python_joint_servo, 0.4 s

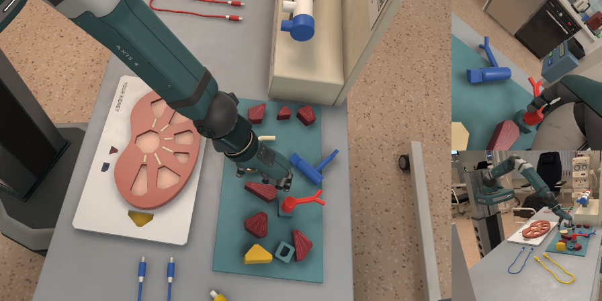R joints -4 61 75 6 -5, 756 65 926, 1 -5 -100, 99 15 0, 59, tips 15 -4 124, 16 97 126, 6 44 74. Torso joints 752. Camera 779 -253 1664, -15 42 -90, 90 44 5
arm.servo_j([-0.075, 1.067, 1.315, 0.113, -0.090])
arm.gripper.move(0.059)
arm.move_thumb(0.015, -0.004, 0.124)
arm.move_index(0.016, 0.097, 0.126)
arm.move_middle(0.006, 0.044, 0.074)
torso.move(0.752)

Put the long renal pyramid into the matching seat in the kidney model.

arm.servo_j([-0.076, 1.098, 1.299, 0.098, -0.089])
arm.move_thumb(0.015, -0.003, 0.125)
arm.move_index(0.016, 0.096, 0.126)
